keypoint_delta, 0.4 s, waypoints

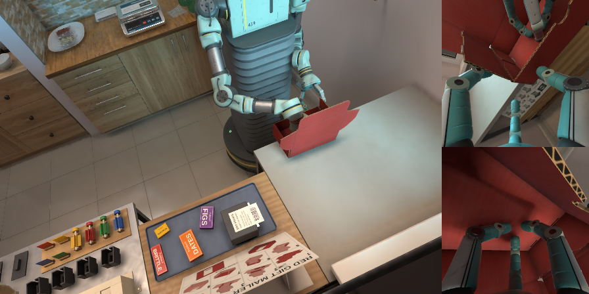R 244 1001 722, 36 92 13, 86 -38 33, 22, tips 0 -16 144, 17 10 147, -18 10 147. L 314 949 842, 24 52 -82, -93 37 -3, 83, tips 0 49 147, 43 -26 147, -43 -25 146. Base. Camera 1802, -13 82 56, 99 16 0

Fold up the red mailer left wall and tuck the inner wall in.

R497516502480509494518493508t500467508i500500500m500500500 L504496490527498511418487466t500481497i478514495m523513495
